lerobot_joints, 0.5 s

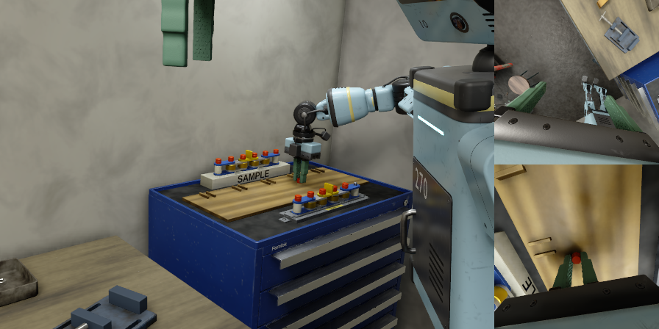R joints 51 96 -59 90 -85 74 -54, 302 -646 986, 0 0 -100, -74 67 0, 17. L joints -19 146 40 67 136 -106 16, 440 362 1399, 0 0 -100, 0 -100 0, 110. Torso joints 516. Base. Camera 331 850 1418, 9 -96 -26, -99 -11 6
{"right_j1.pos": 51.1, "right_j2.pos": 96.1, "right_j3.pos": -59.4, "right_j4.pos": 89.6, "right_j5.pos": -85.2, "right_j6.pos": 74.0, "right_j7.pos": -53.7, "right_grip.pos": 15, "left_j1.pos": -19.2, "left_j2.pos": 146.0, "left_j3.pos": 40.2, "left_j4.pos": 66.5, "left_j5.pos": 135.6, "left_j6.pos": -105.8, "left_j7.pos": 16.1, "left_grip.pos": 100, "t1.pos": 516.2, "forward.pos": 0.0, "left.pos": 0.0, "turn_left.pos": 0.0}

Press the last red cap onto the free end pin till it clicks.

{"right_j1.pos": 56.1, "right_j2.pos": 106.3, "right_j3.pos": -59.6, "right_j4.pos": 101.3, "right_j5.pos": -81.2, "right_j6.pos": 77.8, "right_j7.pos": -50.6, "right_grip.pos": 0, "left_j1.pos": -18.8, "left_j2.pos": 145.9, "left_j3.pos": 40.2, "left_j4.pos": 66.7, "left_j5.pos": 135.6, "left_j6.pos": -105.9, "left_j7.pos": 16.2, "left_grip.pos": 100, "t1.pos": 515.4, "forward.pos": 0.0, "left.pos": 0.0, "turn_left.pos": 0.0}
